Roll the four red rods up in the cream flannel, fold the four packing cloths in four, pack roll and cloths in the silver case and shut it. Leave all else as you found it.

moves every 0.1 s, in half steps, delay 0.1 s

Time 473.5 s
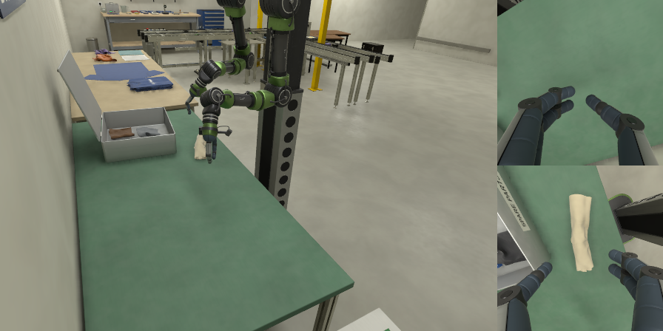C530 R439649639500600500599500512083t500449646i512550647m488550646e495596719 L468651520500600500497500400016t500517646i512484647m488484647e536604591

hold
hold
hold
hold
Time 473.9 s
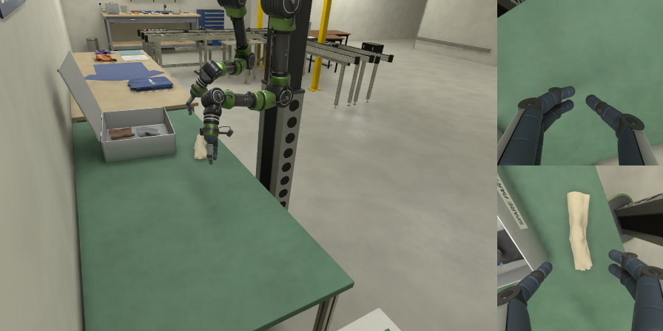C530 R438649640500600500599500511083t500449646i512550647m488550646e495596719 L467651521500600500497500400016t500517646i512484647m488484647e536604591

hold
hold
R503508499e500510500 L503510499e500510500
R501526503e500526500 L501524503e500526500
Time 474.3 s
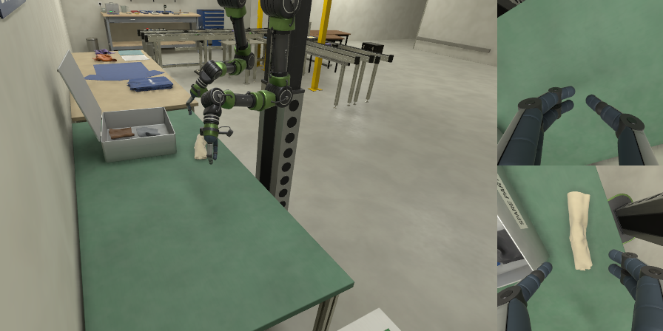C530 R439649639500600500599500512083t500449646i512550647m488550646e495596718 L468651520500600500497500400016t500517646i512484647m488484647e536605591

R499546502e500542500 L501544503e500542500
R499560502e500550500 L499558502e500550500
R500560500e500552500 L500562500e500552500
R502558501e500552500 L500558500e500552500
